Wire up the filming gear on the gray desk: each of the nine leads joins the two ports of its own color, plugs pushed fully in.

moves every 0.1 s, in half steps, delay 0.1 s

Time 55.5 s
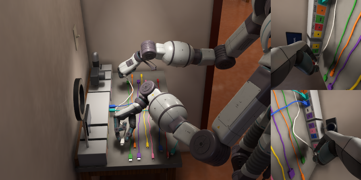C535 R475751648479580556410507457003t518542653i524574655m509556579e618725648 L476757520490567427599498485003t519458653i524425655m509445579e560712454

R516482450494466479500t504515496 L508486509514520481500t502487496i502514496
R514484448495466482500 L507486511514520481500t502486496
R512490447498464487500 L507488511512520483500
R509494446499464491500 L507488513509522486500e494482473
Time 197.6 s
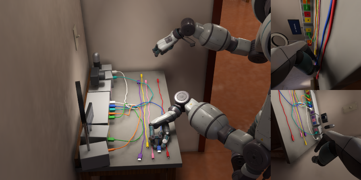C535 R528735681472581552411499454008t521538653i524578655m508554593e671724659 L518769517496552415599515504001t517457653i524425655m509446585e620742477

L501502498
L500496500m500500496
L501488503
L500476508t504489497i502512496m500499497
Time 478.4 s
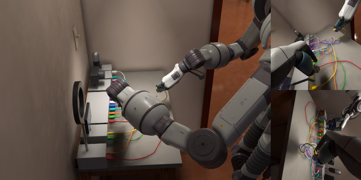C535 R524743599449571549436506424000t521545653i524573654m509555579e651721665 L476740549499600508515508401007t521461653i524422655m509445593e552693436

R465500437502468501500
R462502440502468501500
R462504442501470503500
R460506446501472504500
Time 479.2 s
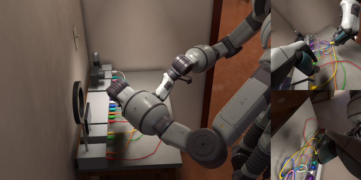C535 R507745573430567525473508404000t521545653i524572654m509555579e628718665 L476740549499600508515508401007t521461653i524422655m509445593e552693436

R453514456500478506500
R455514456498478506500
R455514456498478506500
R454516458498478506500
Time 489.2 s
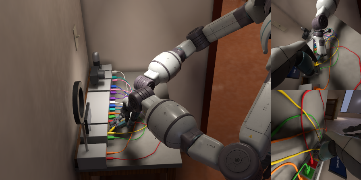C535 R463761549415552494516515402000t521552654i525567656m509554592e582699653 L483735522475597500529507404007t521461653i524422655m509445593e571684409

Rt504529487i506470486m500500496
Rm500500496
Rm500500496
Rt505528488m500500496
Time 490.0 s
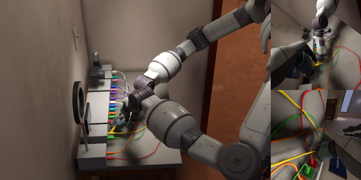C535 R463761549415552494516515402000t520552653i525565655m509554581e582699653 L483735522475597500529507404007t521461653i524422655m509445593e571684409

Rm500501498
Rm500501499
Rm500501499
R501498503t504523491i504476490
R506498506t504520493i504479492
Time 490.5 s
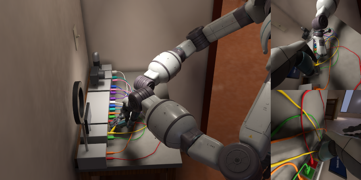C535 R463761549415552494516515402000t520552653i525565655m509556579e582699653 L483735522475597500529507404007t521461653i524422655m509445593e571684409

R510496507t503518494i503481493
R513496504t503517494i503482493
R516494501i503484494
R520494502500502500500t503518494
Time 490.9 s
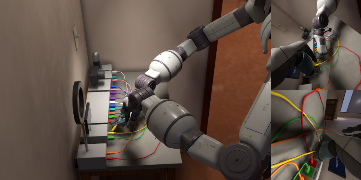C535 R465760550415552494516515402000t520551654i526564655m509556579e584699655 L483735522475597500529507404007t521461653i524422655m509445593e571684409

R516496501t503517495
R508498500i502484494
Ri502484494
hold
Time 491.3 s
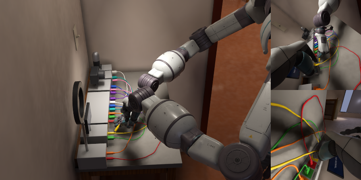C535 R468760550415552495515515402000t520552654i526565655m509556579e587701656 L483735522475597500529507404007t521461653i524422655m509445593e571684408

Rt503515495
Ri502484494
R500500500
R500498500 L500498500501500498500
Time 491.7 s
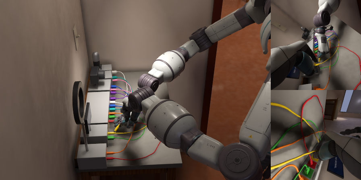C535 R468760550415552495515515402000t520552654i525566655m509556579e587701656 L483735522475597500529507404007t521461653i524422655m509445593e571684409

R502494501 L500496500504496493500
R504488501 L503492499511490487500
R508482502 L504486499517486480500
R510478503 L505484497520484475500t500501500i499499500
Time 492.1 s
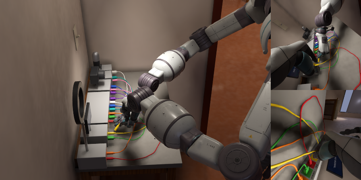C535 R468758550415552495515515402000t520552654i525566655m509556579e587701657 L483734522480598503532509406007t521461653i524422655m509445593e571684408

R510476503 L505484497523482474500
R508478502 L504486495523482474500i500499500
R508478502 L504486495524484476500
R512476502 L505486497526484479500
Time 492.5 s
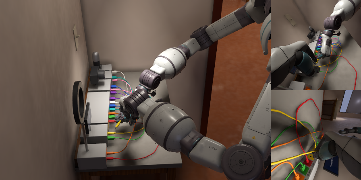C535 R470754551415552495515515402000t520552654i525566655m509556579e588700659 L485731522498599517546516413008t521462653i523421655m509445593e573684407

R518476503 L508492502526484479500
R528474505 L508496509527486479500t501501500i500499500
R542472507 L507504517531486480500
R551472510 L507510523531486480500t500501500
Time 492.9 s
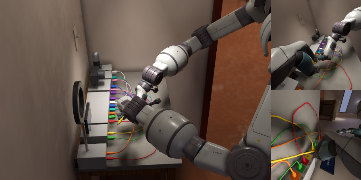C535 R474748551415552495515515402000t520552654i525566655m509556579e591700662 L487728524510593536559524423009t521463653i523421655m509445593e577686406

R556470509 L509512526531486482500t500501500
R556470509 L510510528532486485500
R556470509 L508514528534488486500
R551474510 L509514526531490489500i500499500e533546523
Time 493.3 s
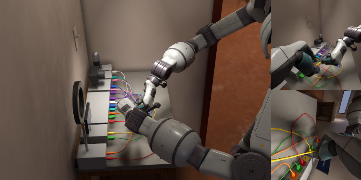C535 R486742553415552495515515402000t520552654i525566655m509556579e599701668 L489729530517580558570532436010t521464653i523420655m509445593e583694408

R540480506 L507512519524492491500
R526486504 L505506512516494495500
R513494500
hold
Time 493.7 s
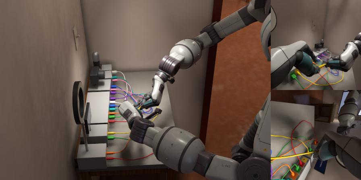C535 R496737555415552495515515402000t520552654i525566655m509556579e605701672 L491731535518566573576538447011t521464653i523420655m509445593e589703413

hold
hold
hold
hold
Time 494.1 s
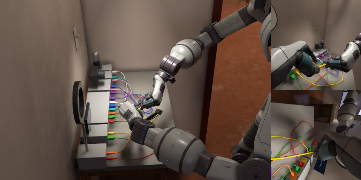C535 R495737555415552495515515402000t520552654i525566655m509556579e605701672 L490731535518566573576538447011t521464653i523420655m509445593e589703413

L501506509
L501514517
L503520524
L504522528
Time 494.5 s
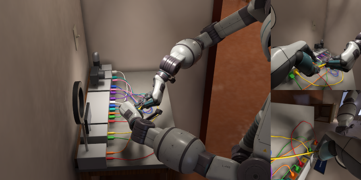C535 R496737555415552495515515402000t520552654i525566655m509556579e605701672 L491733537518566573576538447011t521464653i523420655m509445593e589704414

L504520526
L502516520
R500500500 L501508511
L501504504
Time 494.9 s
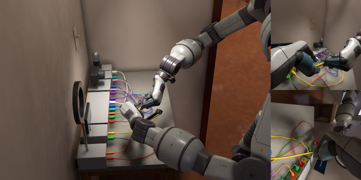C535 R495737555415552495515515402000t520552654i525566655m509556579e605701672 L491737542518566573576538447011t521464653i523420655m509445593e588707418

L500500500503500499500
hold
L500502500500500500500
hold
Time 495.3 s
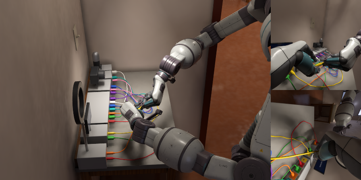C535 R495737555415552495515515402000t520552654i525566655m509556579e605701672 L491737542519565574576538447011t521464653i523420655m509445593e588708418

hold
hold
L504500499t500499500i500501500
L508500500t500496500i500505500
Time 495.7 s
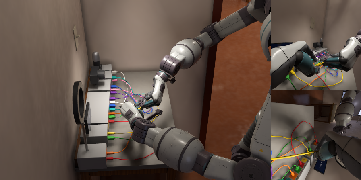C535 R495737555415552495515515402000t520552654i525566655m509556579e605701672 L491737542518566573576538447011t521464653i523420655m509445593e588708418

Lt500495500
Lt500495500i501505500
Lt500496500i501505500
Lt500496500i501505500
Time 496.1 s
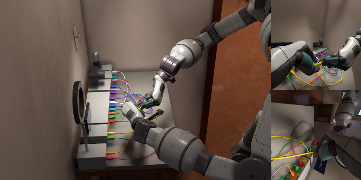C535 R495737555415552495515515402000t520552654i525566655m509556579e605701672 L492737542518566573576538447003t522459653i524425655m509445593e589708418

Lt500496500i500505500
Lt499496500i500505500
Lt500496500i501505500
Lt500496500i501505500
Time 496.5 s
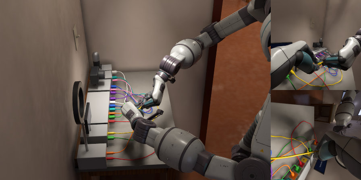C535 R495737555415552495515515402000t520552654i525566655m509556579e605701672 L492737543518566573576538447000t521454653i524431655m509445593e589708418

Lt500495500
Lt500498499i500504499
Lt501494498i501508498m500500498
Lt501490496i502511496m500501496
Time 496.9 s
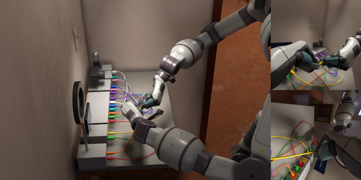C535 R495737555415552495515515402000t520552654i525566655m509556579e605701672 L492737543518566573576538447000t521451653i525434655m509445593e589708418

Lt501489497
Rt503513496i503486495 Lt500494499i500503499m500500496
Rt503509497i502490497 Li500501500m500500497
Rt502508498i501491497m500500501 Lt500495499i499499500m500500499
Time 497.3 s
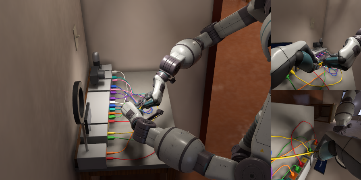C535 R495737555415552495515515402000t520552654i525566656m509556579e605701672 L492737543518566573576538447000t521453654i526437654m509446588e589708418

Rm500499502 Lt501496499i500499500m500500503
hold
Rt502511497i501491497 Lm500500504
hold
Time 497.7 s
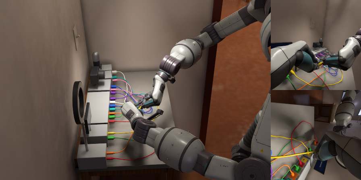C535 R495737555415552495515515402000t519550655i525564655m509555580e605701672 L492737543518566573576538447000t521452654i525436655m509446590e589708418

Lt500496499m500500502
Rt503512496
Ri502491497
Rm500501499
Ri502490497
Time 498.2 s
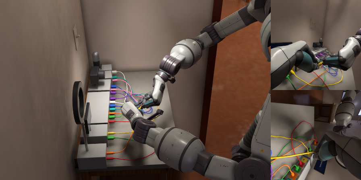C535 R495737555415552495515515402000t519550654i525564655m509555580e605701672 L492737543518566573576538447000t521452654i525436655m509446592e589708418

Rt502513497 Lm500500501
Rm500500499 Lt501497499i500498500
Rt502513496
Ri501489496
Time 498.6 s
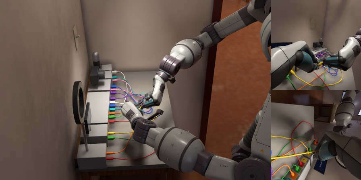C535 R495737555415552495515515402000t520551654i526565655m509556579e605701672 L492737543518566573576538447000t521452654i525436655m509446593e589708418

Lt500497499
hold
Rt503512497i502487496 Lt500496499i500499500
Rt503513496
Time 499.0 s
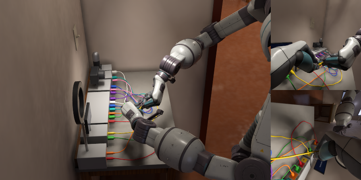C535 R495737555415552495515515402000t519552654i525566655m509556579e605701672 L492737543518566573576538447000t521453654i526436655m509446593e589708418

Lt500498499i499497500
Ri502486495 Lt500503500i498492501
Lt501508500i498486501
Rt503513496 Lt501508499i498483501
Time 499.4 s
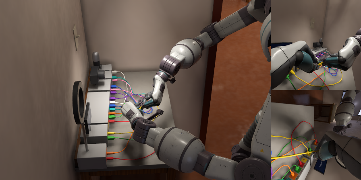C535 R495737555415552495515515402000t519552654i525566656m509556579e605701672 L492737543518566573576538447000t521454654i525436655m509446593e589708418

Ri502485495 Li499491499
Rt503514496 Lt500503500
hold
hold
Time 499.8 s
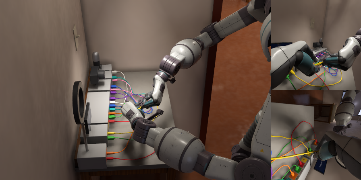C535 R495737555415552495515515402000t519552654i525565655m509556579e605701672 L492737543518566573576538447007t522461653i523422655m509446593e589708418

Ri503485495 L499500502
Rt504515495 L499502504
hold
Rt503516495
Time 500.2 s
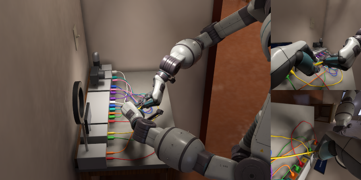C535 R495737555415552495515515402000t519552654i526565655m509556579e605701672 L492737543518566573576538447007t521462653i523423655m509446593e589708418

hold
Ri501484494
hold
hold
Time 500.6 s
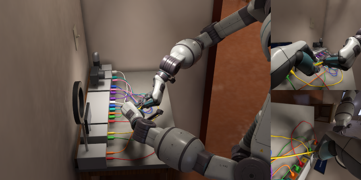C535 R495737555415552495515515402000t519552654i525565655m509556579e605701672 L492737543518566573576538447007t521462653i523423655m509446593e589708418

hold
hold
L499502502t500498500i500501500
L499502504t500497500i500502500
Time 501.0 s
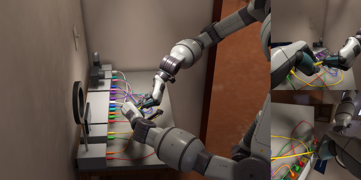C535 R495737555415552495515515402000t519552654i525565655m509556579e605701672 L492737543518566573576538447007t521462653i523423655m509446593e589708419

L501502504t500494500i501506500
Lt500494500
Lt500495500i501506500
Lt500499500i500502500
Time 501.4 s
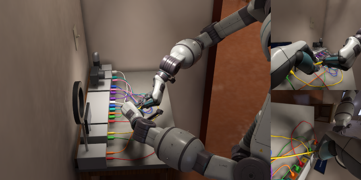C535 R495737555415552495515515402000t519552654i525565655m509556579e605701672 L492738544518566573576538447000t522457654i524427655m509446593e589708419

Lt500496498i500505498m500500499
Lt500492497i501508497m500500496
Lt501490497i502509497
Lm500500496
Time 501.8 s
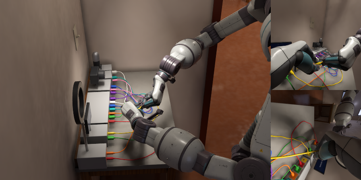C535 R495737555415552495515515402000t519552654i525565655m509556579e605701672 L492738544518566573576538447000t521456653i524429655m509446592e589708419

Li501509497m500500496
Lm500500496
Lm500500496
hold
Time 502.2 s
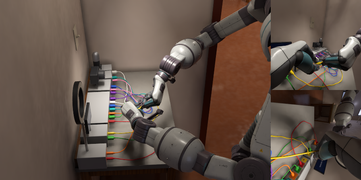C535 R495737555415552495515515402000t519552654i525565655m509556579e605701672 L492738544518566573576538447000t521455653i524429655m509446586e589708419

Rt504515495i503484495 Lm500500496
R499500502t504510496i502490496m500499503
R501498504t503505498i501494498m500500507 Lm500500497
R503496509t502498499i499501499m500499512 Lm500499497
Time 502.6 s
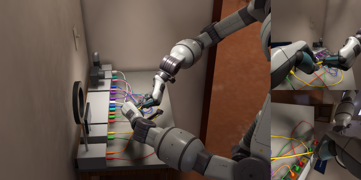C535 R495737555415552495515515402000t519552654i525565655m509556579e605701672 L492738544518566573576538447000t521455653i524429655m509446582e589708419

R505494510i499500500m500499510
R507492511t502496500i499503500m500500507
R512490510t502499500i500501500m500500505
R517490507t501496500i500504499 L498500499
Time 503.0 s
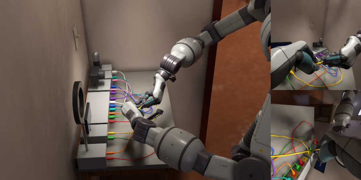C535 R496736557415552495515515402000t521549653i524568656m509554592e606700674 L492738544518566573576538447000t522455653i524429655m509445579e589708419

R519488506t500493500i499508498
R522486505t500490500i499512498
R522484503t500491500i498513498m500500499 L500500500
R524482497i498510499m500500498
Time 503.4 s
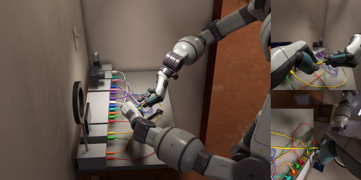C535 R500733558414552495515515402003t521542653i524576654m509554595e609699676 L492738544518566573576538447000t521455653i524429655m509445579e589708419

R521478492i499506500
R512486495
Ri500498501
Ri500495502 Lm500499500
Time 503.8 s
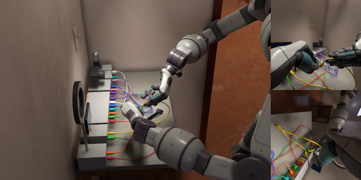C535 R504730558415552495515515402013t521537653i523586653m509554593e610699677 L492738544518566573576538447000t522451652i525434653m509445579e589708419

Ri500494502 Lt499503501i499496502m499501514
R500500500 Lt500500501i500499502
Ri500498500 Lt500499501i500501501
Lt500497501i501504500
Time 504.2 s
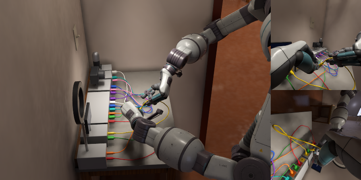C535 R504730558415552495515515402011t521536653i523580655m509554593e610699677 L492738544518566573576538447000t522452653i525432655m508446591e589708419

Lt500499500i500503499
Lt500495498i501507498m500500499
Lt500493498i501509498m501500496
Lt500496499i501505499
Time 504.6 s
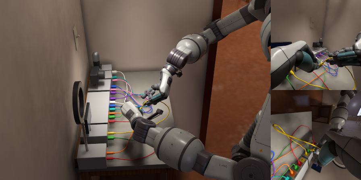C535 R504730558415552495515515402010t521536653i523580655m509554593e610699677 L492738544518566573576538447000t521451653i525434655m508446592e589708419

Lm500500496
Li500502499m500500497
Lm500500499
Lt500497499i500499500m500500502
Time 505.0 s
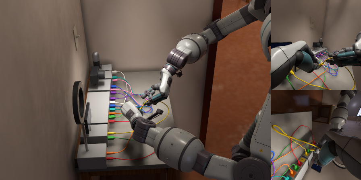C535 R504730558415552495515515402010t521536653i523580655m509554593e610699677 L492738544518566573576538447000t521452654i525436655m509446587e589708419

Lt500497499m500500504
Lm500500504
Lm500500503
hold
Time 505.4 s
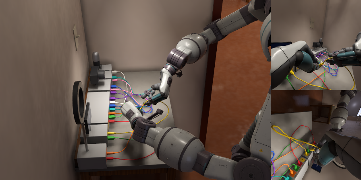C535 R504730558415552495515515402010t521536653i523580655m509554593e610699677 L492738544518566573576538447000t521453654i525437655m509446590e589708419

hold
hold
hold
Li500497501
Lt500497499
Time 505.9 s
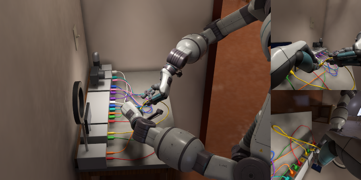C535 R504730558415552495515515402010t521536653i523580655m509554593e610699677 L492738544518566573576538447000t521453654i525437655m509446592e589708419

Lt500497499i500498500
Lt500495499i500503499m500500499
Lt501493498i501505498m500500497
Lt500497499i500499500
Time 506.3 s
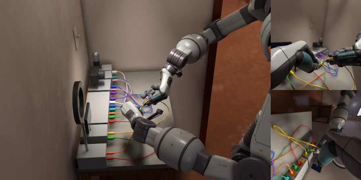C535 R504730558415552495515515402010t521536653i523580655m509554593e610699677 L492738544518566573576538447000t521452653i526436655m509446592e589708419

Lt500498499i500497500m500500499
Lm500500502
hold
Li500498500
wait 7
Li500497501
hold
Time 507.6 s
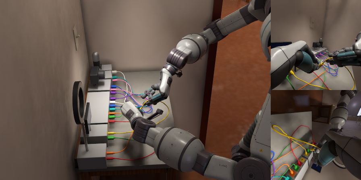C535 R504730558415552495515515402010t521536653i523580655m509554593e610699677 L492738544518566573576538447000t521453653i526437655m509446591e589708419

hold
Lt500496498i500501499m500500498
Lt501492498i501506498m500500496
L501496498495498503500t501494498i501504498m500500497
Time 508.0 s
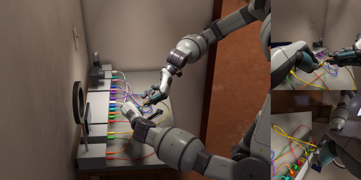C535 R504730558415552495515515402010t521536653i523580655m509554593e610699677 L492738544518566573576538447000t521451653i526435655m509446591e589708419

L500486492489498507500t501499499i500497500m500500501
L505476491482498511500t500502500i499493501m500500504
L514472496476496516500t500507500i499487501m500500504
L522468505473496519500t500502500i499491501m500500503
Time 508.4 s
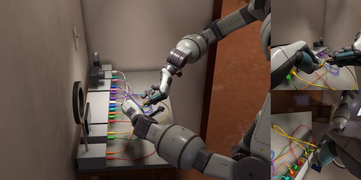C535 R504730558415552495515515402010t521536653i523580655m509554593e610699677 L492736542514572568575537445000t520453653i527437655m509446590e587703414

L526468510471496520500t500504500i498493500
L525472514473496519500t501501500i499497500
L520486515476496517500t501504500i499496499e501508504
L514500515480496517500t500504500i499496499e504518514
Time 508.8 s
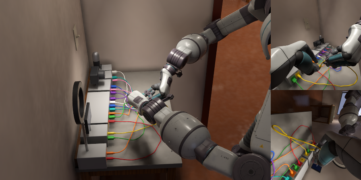C535 R504730558415552495515515402010t521536653i523580655m509554593e610699677 L497730543501585553572536440001t520458653i525426656m509446593e584696409

L506508514486498512500t500503500
L501508509491498508500
L501508504495500503500
hold
